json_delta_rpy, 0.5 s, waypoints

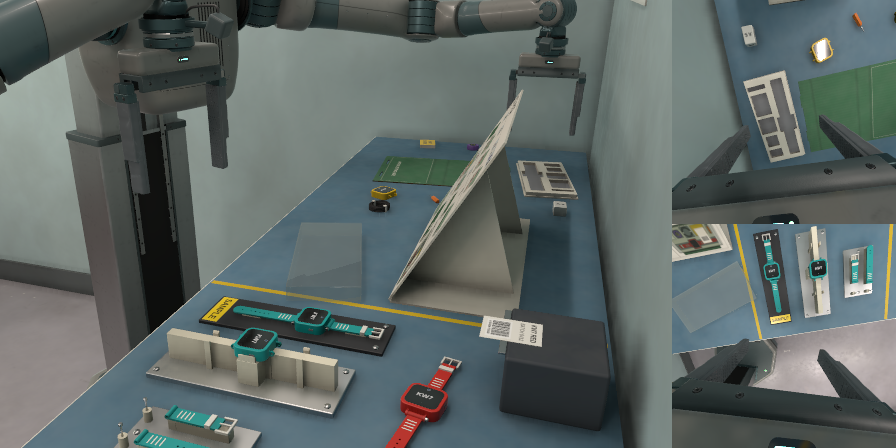R 428 -298 221, 0 0 -100, 0 -100 0, 128. L 622 597 137, -1 0 -100, -94 -33 1, 128. Base. Camera 1087 -827 472, -55 74 -38, 80 60 -1

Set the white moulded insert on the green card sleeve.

{"right": {"position": {"x": -0.1, "y": -0.2, "z": -0.4}}, "left": {"position": {"x": 11.4, "y": 35.1, "z": -89.3}, "rotation": {"roll": 0.4, "pitch": -0.3, "yaw": 6.7}}}
